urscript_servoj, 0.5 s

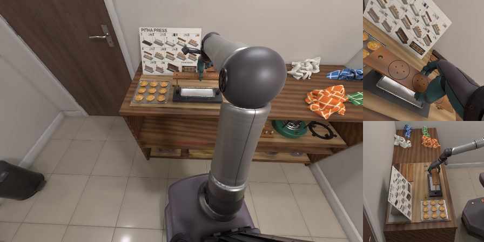R joints 4 21 -5 83 -1 39 4, 638 -75 175, 1 0 -100, 98 -21 1, 55, tips 15 11 124, 24 80 126, 6 80 125, -10 43 56, -22 41 51. Torso joints 542. Base. Camera 16 141 600, 60 -11 -80, -17 -98 0
servoj([0.0711, 0.3639, -0.0947, 1.4473, -0.0099, 0.6757, 0.0730])
rq_move(110)
set_thumb([0.015, 0.011, 0.124])
set_index([0.024, 0.080, 0.126])
set_middle([0.006, 0.080, 0.125])
set_ring([-0.010, 0.043, 0.056])
set_little([-0.022, 0.041, 0.051])
set_torso([0.542])
set_base([0.000, 0.000, 0.0000])

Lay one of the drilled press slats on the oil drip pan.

servoj([0.0566, 0.3253, -0.1049, 1.5785, -0.0276, 0.4836, 0.0935])
rq_move(149)
set_thumb([0.016, 0.034, 0.121])
set_index([0.022, 0.070, 0.124])
set_middle([0.006, 0.069, 0.123])
set_ring([-0.010, 0.042, 0.056])
set_little([-0.021, 0.041, 0.052])
